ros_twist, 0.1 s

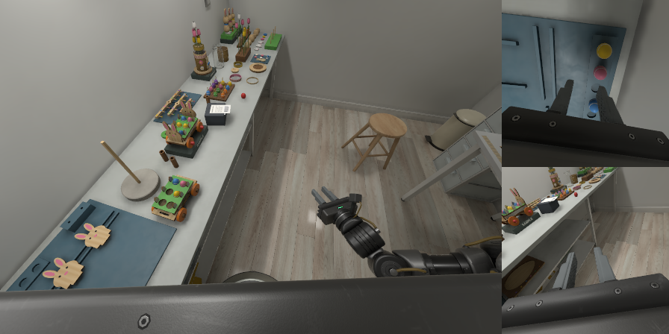R 442 -261 149, 91 25 -34, 27 -96 0, 30. L 74 768 98, 0 0 -100, 45 89 0, 40. Base. Camera 123 -2 748, 59 -2 -81, -3 -100 0

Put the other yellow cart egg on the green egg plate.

right_twist: {linear: {x: 0.000, y: 0.000, z: 0.000}, angular: {x: 0.00, y: 0.00, z: 0.00}}
right_gripper: {position: 0.030}
left_twist: {linear: {x: -0.076, y: 0.099, z: -0.057}, angular: {x: -0.05, y: 0.00, z: 0.21}}
left_gripper: {position: 0.040}
cmd_vel: {linear: {x: 0.000, y: 0.000}, angular: {z: 0.00}}
